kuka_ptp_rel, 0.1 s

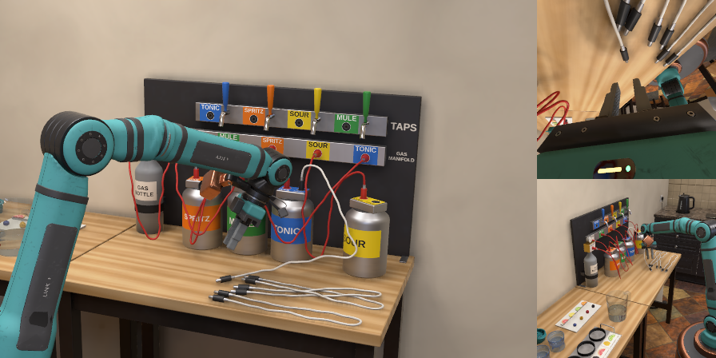R joints 47 13 94 11 99 -158, 521 -423 887, -16 45 -88, -94 -35 -1, 24. Camera -1212 -557 1493, 97 2 -24, 3 -100 3

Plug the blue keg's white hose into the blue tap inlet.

PTP_REL {A1 -0.06, A2 0.22, A3 0.80, A4 0.00, A5 -1.01, A6 -0.16}
